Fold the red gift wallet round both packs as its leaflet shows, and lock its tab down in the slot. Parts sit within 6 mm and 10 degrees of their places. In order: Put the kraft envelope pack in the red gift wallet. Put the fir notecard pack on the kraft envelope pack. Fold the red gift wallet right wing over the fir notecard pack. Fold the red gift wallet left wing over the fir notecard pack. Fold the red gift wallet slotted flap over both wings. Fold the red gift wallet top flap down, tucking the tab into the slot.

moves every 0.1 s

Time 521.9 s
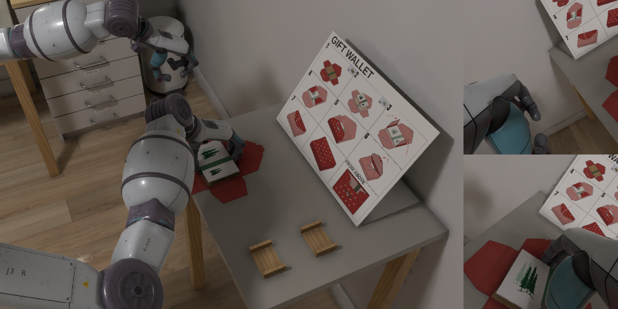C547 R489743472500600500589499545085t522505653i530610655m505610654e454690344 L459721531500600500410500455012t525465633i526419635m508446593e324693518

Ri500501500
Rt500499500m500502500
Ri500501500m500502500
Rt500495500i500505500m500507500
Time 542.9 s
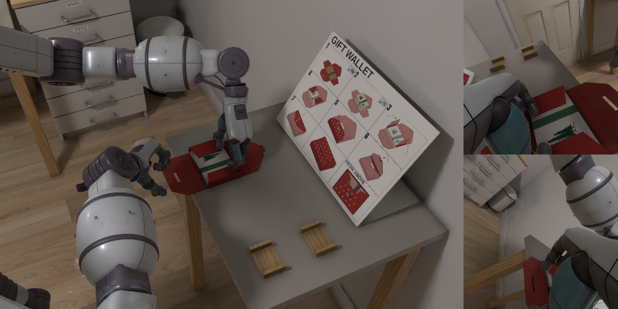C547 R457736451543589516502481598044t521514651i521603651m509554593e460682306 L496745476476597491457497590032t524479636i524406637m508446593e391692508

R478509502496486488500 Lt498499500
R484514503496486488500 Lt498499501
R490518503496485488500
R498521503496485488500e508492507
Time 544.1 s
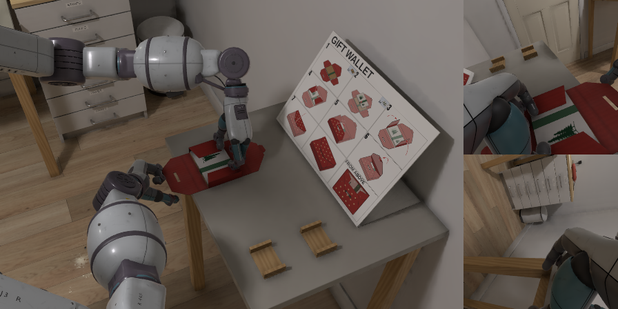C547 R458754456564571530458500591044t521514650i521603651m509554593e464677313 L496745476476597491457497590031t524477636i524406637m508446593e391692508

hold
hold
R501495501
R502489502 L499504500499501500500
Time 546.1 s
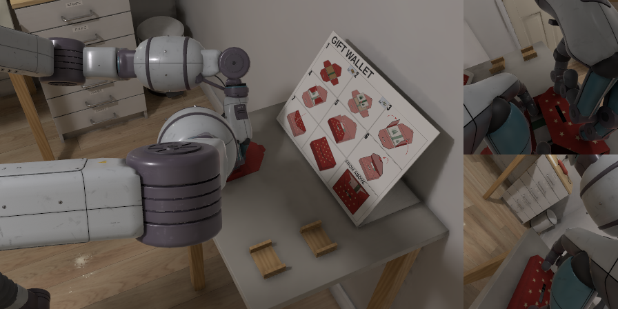C547 R483736469532594515458500591043t521515650i521602652m509554593e483621345 L496745477476597491458498591031t523477636i524406637m508446593e391692508

R502511497496499509500t499499500e495561474
R503508494498499506500t499500500e496537484
R502507497t502501500e498512497 Lt501502501
Rt502499500e499505501
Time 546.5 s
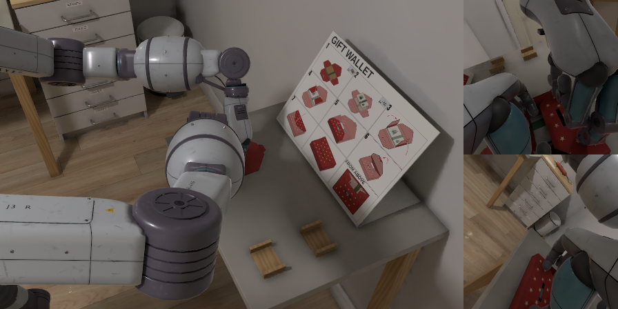C547 R483738468523597512458499591043t519516650i521604651m509554593e482636339 L496745476476597491458498591031t523478636i524406637m508446593e391692508

Ri501497500
Rt502499500
Rt502500500
Rt501500500 Lt501498499i501502498
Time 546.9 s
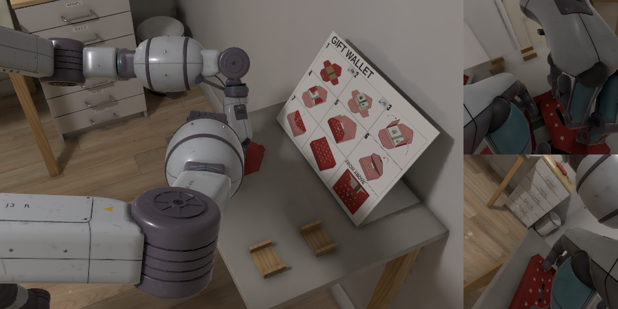C547 R483738469523597512458499591044t519514650i521603651m509554593e481636339 L496745476476597491458498591031t523478635i524406637m508446593e391692508

R501506499t501501499 L501501501t501494498i501506498
R501505499t501502499 L503499502t500491498i501509498
Rt500504499i501497501 L508496504t500490499i501511500
Rt500504499 L512493506500497499500i501510500
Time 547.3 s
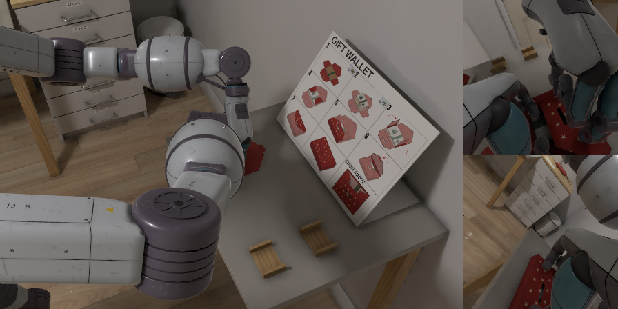C547 R483738469523597512458499591042t520516649i521603651m509554593e482637338 L497744477476597491458498591019t524469633i525415635m508446593e392691508

Rt500502500 L517491508503491498500t500494500i500505500
Rt501498501i501497500 L520491510505485496500t501500500i500501500
Rt500497501 L523491512506482495500t500503499i500503499m500500499
Rt500497501 L523493514506481495500t500503500i500502500m500499500
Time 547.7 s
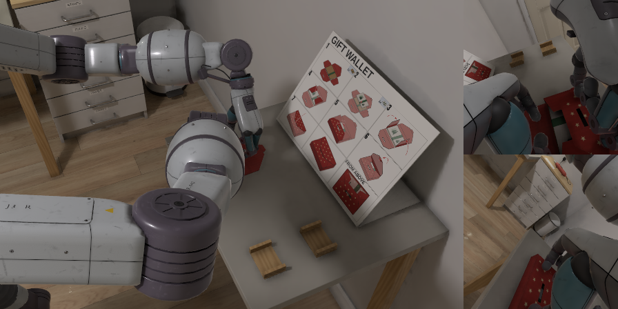C547 R483738469523597512458498591041t520517649i521603652m509554593e481637338 L505741481481598492443496582013t524466633i526420635m508446593e393690509

Rt498498501 L524495515506482495500t500498500m500500501
Ri501497500 L524497516506482495500t500496500m500500501
Rt499498500 L525499516507482495500t500495500
L524501516507481494500t500500499i500502499m500500499
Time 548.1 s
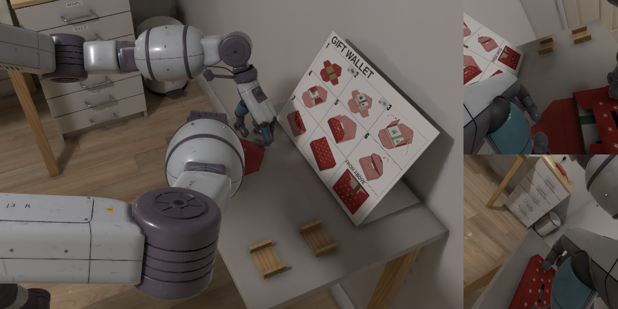C547 R483738469523597512458499591043t518515650i521602651m509554593e481637338 L514739488488599497424493564010t524464633i526422635m508446593e392690510

Ri502497500 L523506515507481494500t500501500i500501500m500500499
L518512512507481494500t500499500m500499500
Rt501500500 L511518506507482495500t500499500i500501500m500500499e489509497
L503520501506484495500t500500501i500499500m500500501e486511497
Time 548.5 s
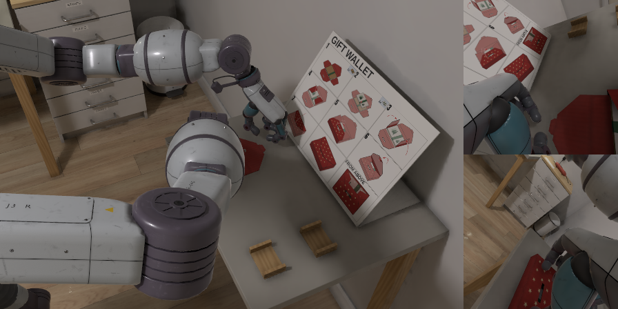C547 R483738469523597512458499591044t518514650i522603651m509554593e481637338 L522742493494600503410493542009t524463633i526423635m508445592e391692508

Rt501501500 L500517500504490496500t500499500
L499514499i500499500m500500501
Ri501497501 L500511500t500498500
Rt500502500 L500509500
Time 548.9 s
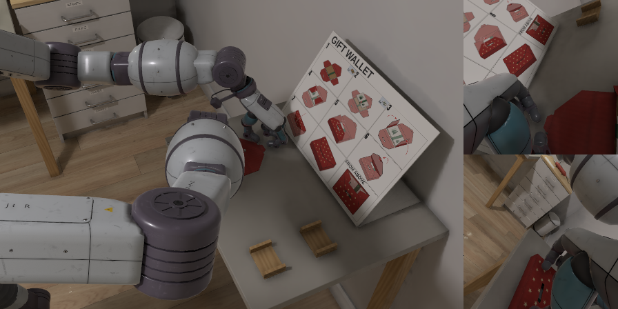C547 R483738469523596512458499591044t519514650i522603651m509554593e481637338 L522748493497600506406495534008t524462633i526422635m509446593e388695507

Ri500496501 L500505500
Rt501500500
Rt501498501 L500504500500500501500
Ri501497500
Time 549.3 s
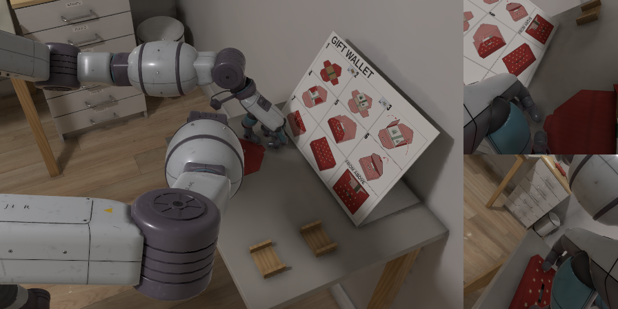C547 R483738469523596513458498591042t519515650i521602652m509554593e481637338 L522748493498600506406496534007t524461633i526422634m509446593e388695507

hold
Rt502498500 L497503499i500499502
R501505498t503498500 L493501498500499500500i499498502
L491501497
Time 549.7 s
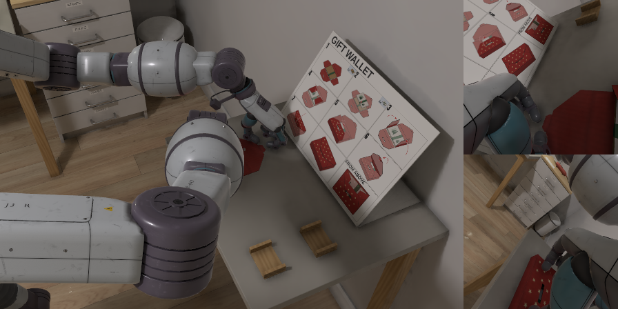C547 R483738469523597512458499591043t520515650i521602652m509554593e481636339 L521748493498600506406496533007t524461634i526422635m509446593e387695507

Rt502498500i501498500 L492502498
Ri501498499 L495502498499500498500
Rt502500499 L497502499498500493500
Rt501500499 L496502499496500490500
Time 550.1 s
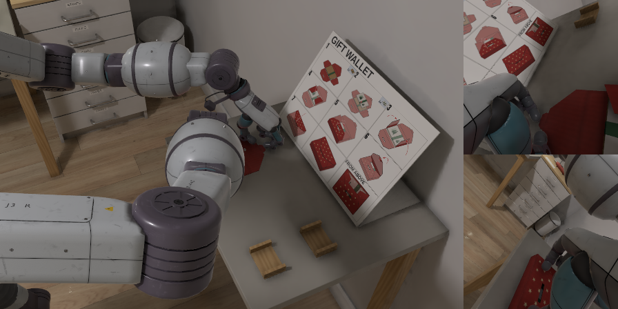C547 R483738469523597512458499591043t521515650i522602651m509554593e481636339 L519748492502600505405500532008t524461633i526421636m509446593e383696508

Rt500501499 L496501500496500488500i500501501
Rt498503499 L495500499495500487500t500501500i500501500
Rt497505499 L495500499494500486500i500502499
Rt499502500i501498501 L494500498495500489500
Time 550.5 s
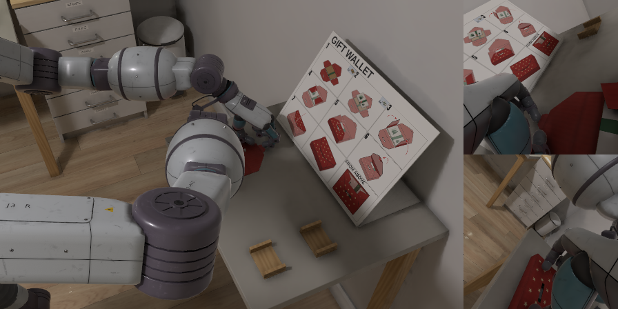C547 R483738469523597512458499591040t519517648i522602651m509554593e481637338 L519747491519598499407518532007t524460633i526420637m509446593e373700509

Rt501499501 L494501498t500502501
Rt502497501i500499501 L494501497500500499500i500503498
Rt502497501 L494502497501500504500i501504498
Rt501497501 L494503496503500509500i501504497
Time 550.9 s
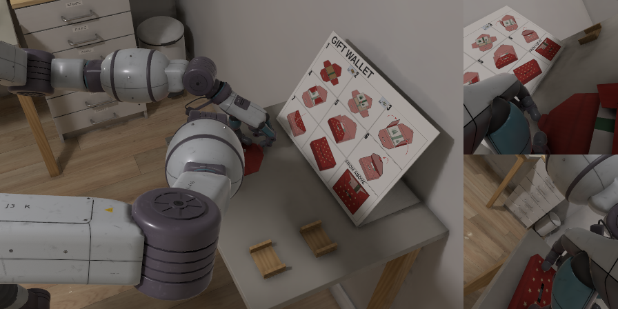C547 R483738468523597512458499591042t521516649i522601652m509554593e481637338 L517747491522597498408522531009t524462633i526420636m509446593e369701509

L495503496505501514500i501504498
Rt497499501 L497501496506501517500t501500500
Ri500501500 L499501497506500518500
Rt498499500 L500501498505500514500t500499500
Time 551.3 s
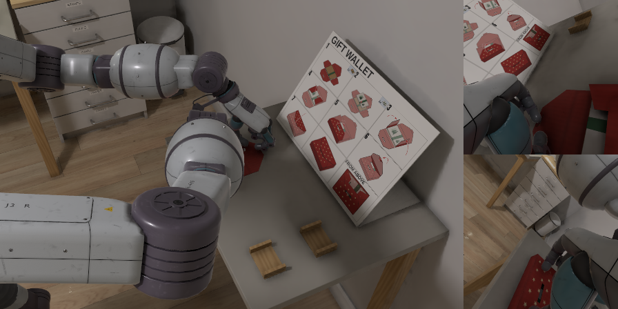C547 R483738469523597512457499591043t519514650i522601652m509554593e481636338 L514748489502600505405500532007t524462633i527424634m509446593e378697509

Rt499499500 L500501499
Rt501499500 L500498501i499499501
Rt501500500 L500495501500500499500
L503490502499500497500i499499501
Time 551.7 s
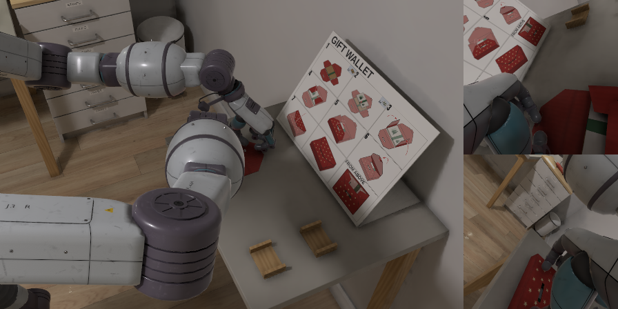C547 R483738468523597512457499590044t518514650i522602651m509554593e481637338 L514747489496600507406494533007t524461633i526423635m509446593e381696509

L506488503498500496500i500499501
Rt501500499 L506491504
Rt501501499 L503496502i500499500
Rt500501499i500501500 L501501500500500499500
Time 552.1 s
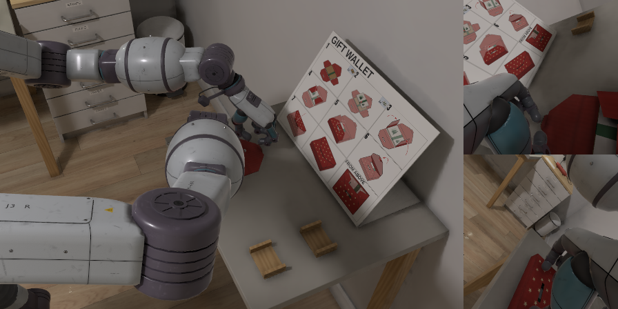C547 R483738468523597512457499590043t519514650i522602651m509554593e481637338 L516743490500600505405498533007t524461633i526423636m509446593e381695510

Rt500501500 L500501500
L500501500500500500500
hold
Rt500500501
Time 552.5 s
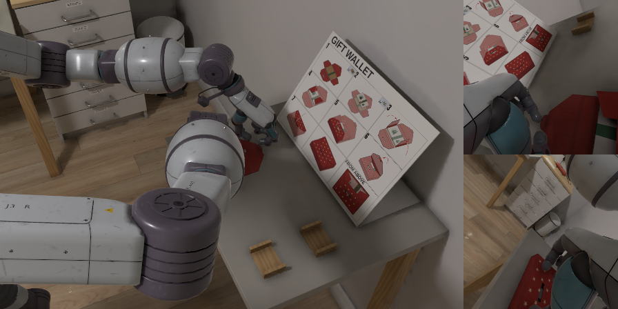C547 R483738468523597512457499590043t519515649i522602651m509554593e481637338 L516743490500600506405498533007t524461633i526422635m509446593e380695510

Rt501499501i500501501 Lt500501500i500499500
L501501500500506499500t500505500i499496500
L503501500500513499500t500508500i499492500
Rt502498500 L505501501500518499500t500510500i499490500
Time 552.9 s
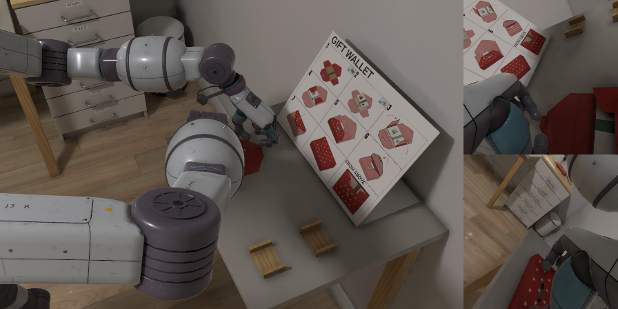C547 R483738468523597512457499591043t520515650i522602652m509554593e481636338 L516743490502600506410499543016t524467633i526416635m509446593e381694511

L507501500499519499500t500510502i499491500
Ri499502500 L507501500499519498500t500506500
L507501500499518498500
Rt501499499 L506500500499518499500
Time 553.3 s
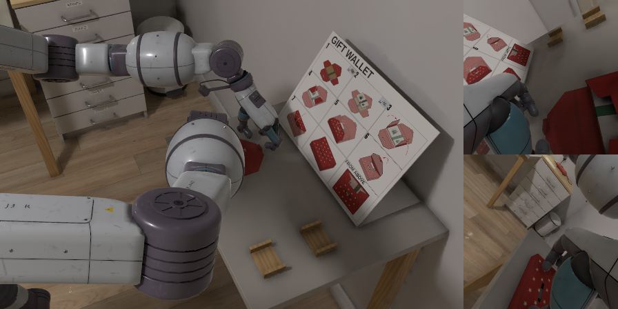C547 R483738468523597512457499590044t520514650i521602652m509554593e481636338 L519743490506600504424502565027t524474633i525409635m509446593e386691511

Rt501500499i500502500 L506501500500519499500
Rt501502499 L507501500500519499500
Rt499501500 L507501499500519499500
Rt499502500 L507501499499519499500
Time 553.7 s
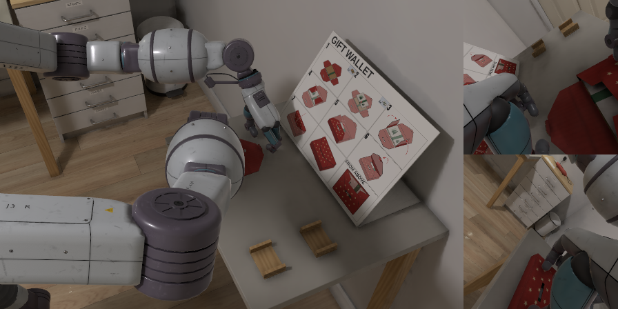C547 R483738468523597512458499591043t521515649i521603651m509554593e481636338 L522743489509600502444503583027t524474633i525409635m509446593e394689510

Rt500501501 L507501500499518499500
L504507500500512500500
Rt500501500 L501512500
L498516499500501500500
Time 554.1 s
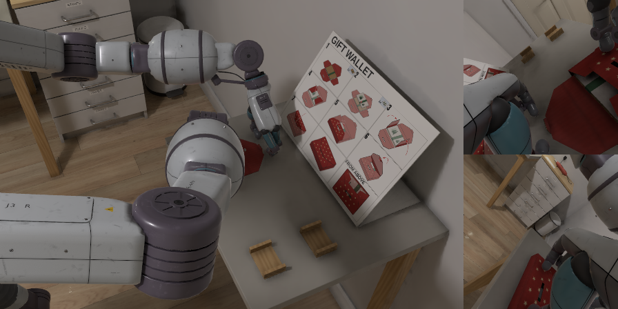C547 R483738468523597512458499591042t521516650i521603651m509554593e481636338 L523746489509600501456504590027t524474633i525409635m509446593e400687507

Rt500501499 L499514500
Rt499501499i501501501 L500509501500500500500
Rt498501499
Rt500497501
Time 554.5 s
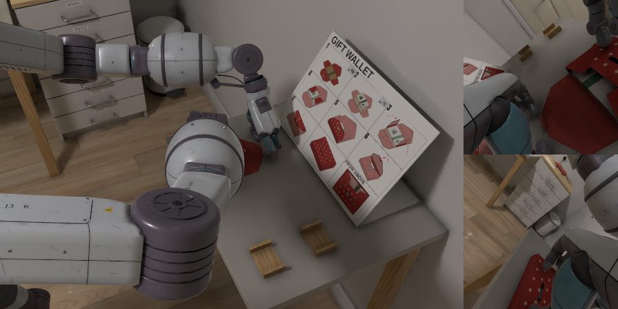C547 R483738468523597512458499591041t520517649i521603652m509554593e481636338 L523748489510600500457504590027t524474633i525409635m509446593e400688506

Ri501501500
hold
L499504500
Rt498500500 L497502499
L494501498
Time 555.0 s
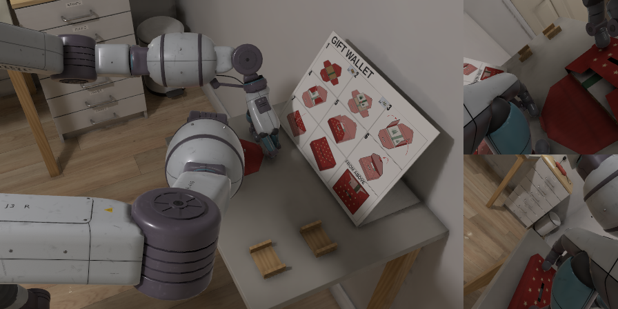C547 R483738468523597512458499591044t520514650i521602652m509554593e481636338 L522748489509600500457504590027t524474633i525409635m509446593e400688506

L494501497
L495501498
Rt500500501 L498499499
L499496500501500499500t501500501
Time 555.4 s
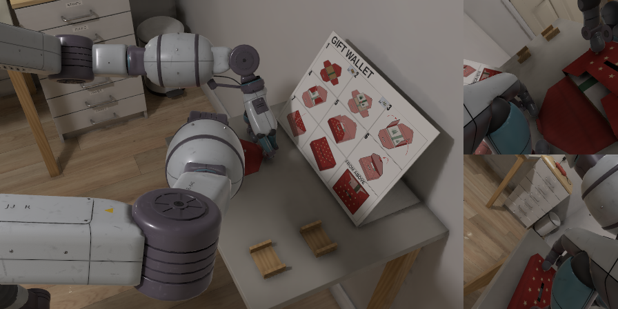C547 R483738468523597512458499591044t518514650i521603652m509554593e481637338 L521748488510600501457504590027t524475633i524409635m509446593e398689507

Rt501500500i501500500 L499493500502500496500
Rt502499500 L497491499504500492500
Rt502499500 L496489499505500489500
L494486498505500487500
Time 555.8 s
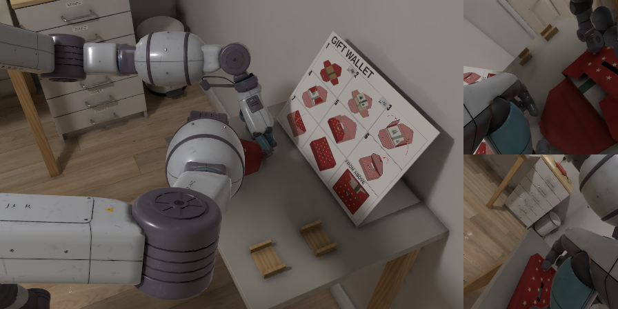C547 R483738469523597512458499591044t519514650i522603651m509554593e481636338 L520744488521598507457503590027t524475634i525409635m509446593e392690510

L494484498505499487500t500500499
Rt502500499 L492484496504499490500
L491484495502500494500
Rt502501499i500500501 L490483496500501500500
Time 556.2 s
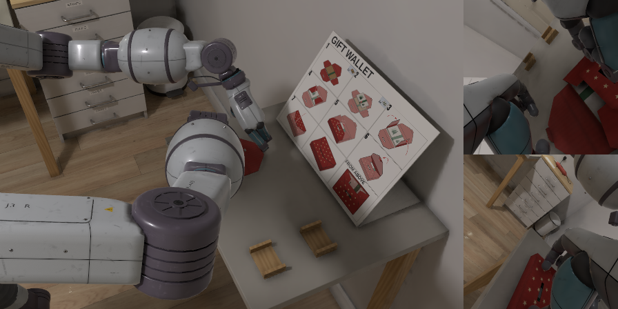C547 R483738468523597512458499591044t521514649i522603651m509554593e481636338 L517737486532594512457504590027t524475633i525409635m509446593e382691514

Rt499501500 L489484495497501506500
L488485495494500512500
Rt500500501 L487488494493500515500
L487489494492501517500
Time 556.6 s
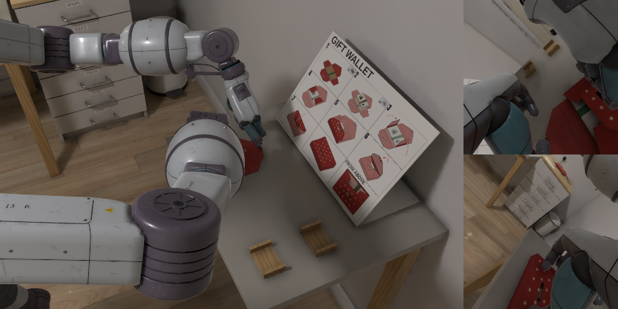C547 R483738468523597512458499591043t520515650i521602652m509554593e481636338 L511731484518598505457504590027t524475633i525409635m509446593e383688516

Ri500500499 L485492493492501517500
Rt502499500 L485494493492501517500
Rt503499500 L484498493492501518500
Rt503498500i500499500 L484499493492501518500
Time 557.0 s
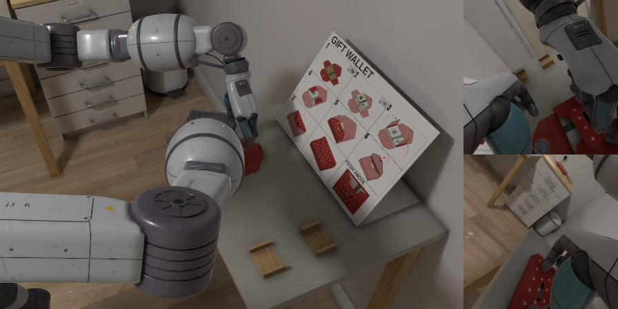C547 R483738468523597511458500591043t521515650i521603651m509554593e481636339 L505729480498600495457504590027t524475633i525409635m509446593e389686516

Rt502499500 L484503493492501518500
Rt502498500 L486506493493501516500
Rt501499500i500499501 L490511494496500510500
Rt500500499 L493514496
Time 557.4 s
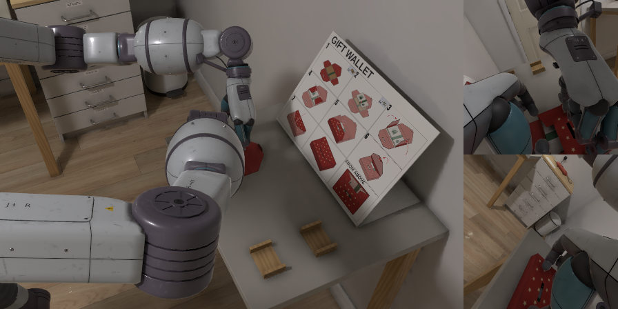C547 R483738469523597512457499590044t521514650i521602651m509554593e481636339 L498731477479597486457504590027t524475633i525409635m509446593e392686514

Rt499502499 L494516498
R500504499 L494515498
R500503500t500500501 L491513496
R500502499 L489510495
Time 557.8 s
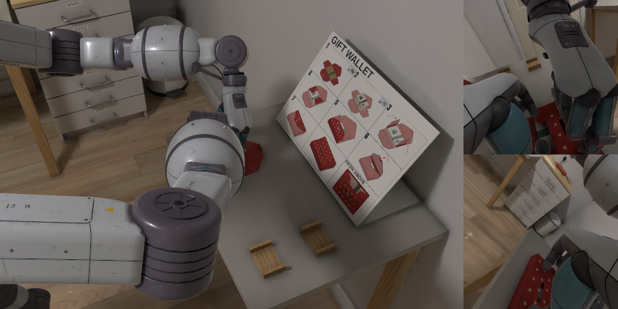C547 R483738468523597512458499591043t521515649i521602652m509554593e481636338 L496736476478597486457504590027t524475633i525409635m509446593e390688513

R499502499 L487510494
R498502498t498500500 L489509495
Rt498499501 L494506497
hold
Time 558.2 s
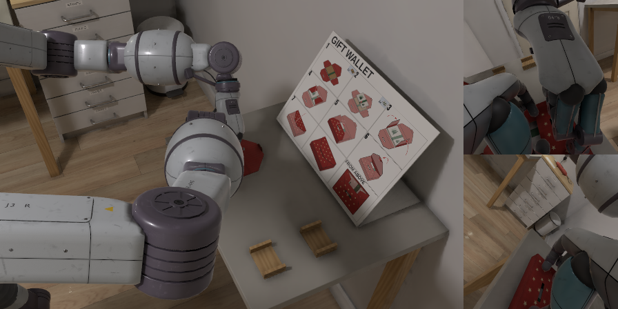C547 R483737468523597512458499591044t519514650i521602652m509554593e482636338 L491739474478597486457503590027t524475633i525409635m509446593e385690514

Rt502499500
hold
Rt505500500
hold
Rt504502499
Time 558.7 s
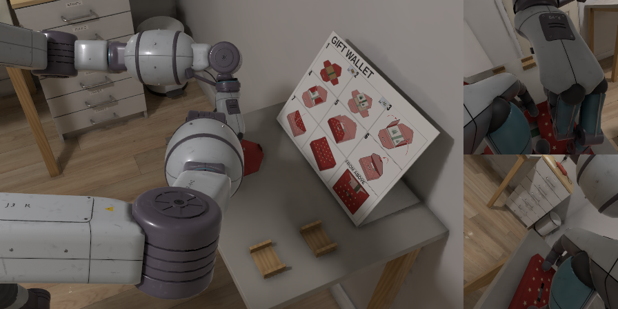C547 R483737468523597512458499591044t522514650i521602652m509554593e482636338 L492739474478597486457503590027t524475633i525409635m509446593e386690514

Rt504500499i501499499 L499501500
Rt498500499
Rt496500500
Rt499501500
